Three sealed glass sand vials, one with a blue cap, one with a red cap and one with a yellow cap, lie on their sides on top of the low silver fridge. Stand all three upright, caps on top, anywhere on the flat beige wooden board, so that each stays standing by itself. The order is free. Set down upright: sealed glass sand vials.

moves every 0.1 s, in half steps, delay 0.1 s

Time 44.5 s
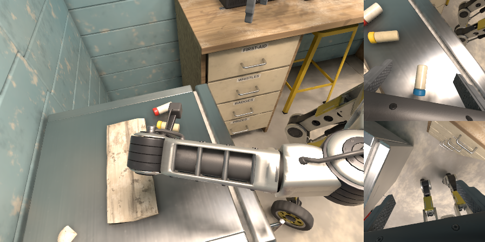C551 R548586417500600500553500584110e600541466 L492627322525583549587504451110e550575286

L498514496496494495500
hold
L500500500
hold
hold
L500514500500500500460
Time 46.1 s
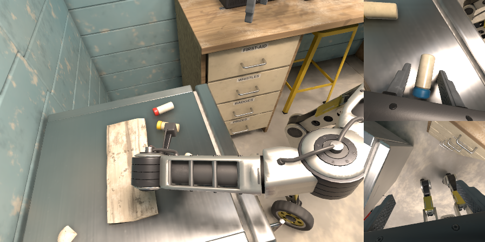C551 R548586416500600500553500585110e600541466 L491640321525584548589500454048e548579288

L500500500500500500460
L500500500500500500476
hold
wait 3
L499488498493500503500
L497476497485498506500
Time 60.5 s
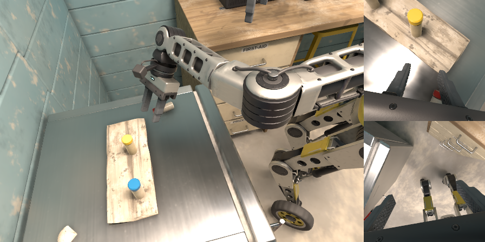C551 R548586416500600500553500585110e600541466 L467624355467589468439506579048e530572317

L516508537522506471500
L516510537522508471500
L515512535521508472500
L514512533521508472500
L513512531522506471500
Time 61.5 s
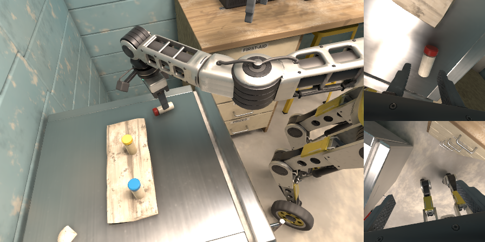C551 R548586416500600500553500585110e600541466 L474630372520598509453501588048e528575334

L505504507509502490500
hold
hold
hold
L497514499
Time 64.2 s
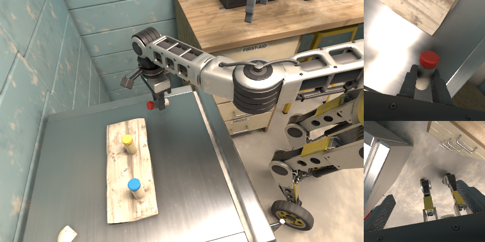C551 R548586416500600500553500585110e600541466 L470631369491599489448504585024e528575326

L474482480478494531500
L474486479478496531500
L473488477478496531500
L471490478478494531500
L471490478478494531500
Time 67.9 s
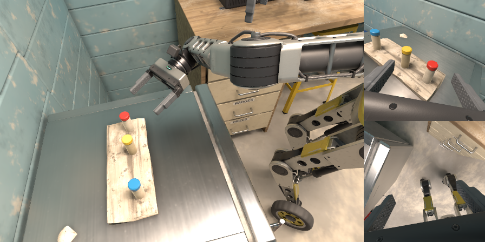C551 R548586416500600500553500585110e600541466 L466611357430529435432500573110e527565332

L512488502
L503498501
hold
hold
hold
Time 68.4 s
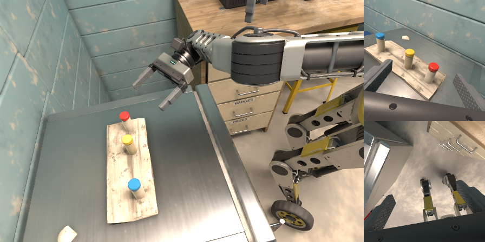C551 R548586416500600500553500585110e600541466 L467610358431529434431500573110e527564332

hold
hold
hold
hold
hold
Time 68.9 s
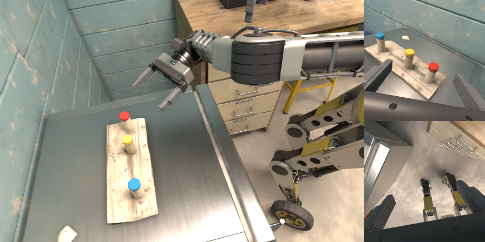C551 R548586416500600500553500585110e600541466 L467610358431529434431500573110e527564332

hold
hold
hold
hold
hold
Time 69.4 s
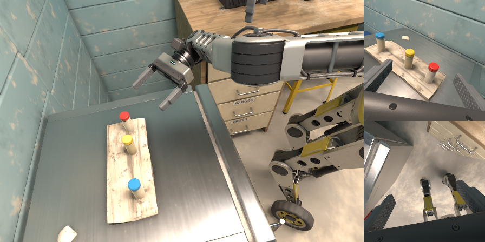C551 R548586416500600500553500585110e600541466 L467610358431529434431500573110e527564332

done
